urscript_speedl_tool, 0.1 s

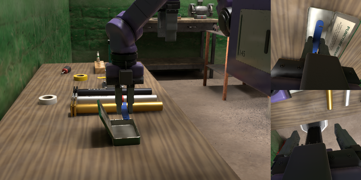R 89 93 880, 0 100 0, -13 0 99, 94. L -28 279 775, 0 100 0, -99 0 -14, 19. Base. Camera 353, 0 28 96, 100 0 0

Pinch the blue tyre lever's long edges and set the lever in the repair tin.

speedl(in_tool([0.000, 0.000, 0.000, 0.00, 0.00, 0.00]), a=5) # right
rq_move(0) # right
speedl(in_tool([0.000, 0.000, 0.000, 0.00, 0.00, 0.00]), a=5) # left
rq_move(254) # left
set_base([0.000, 0.000, 0.00])
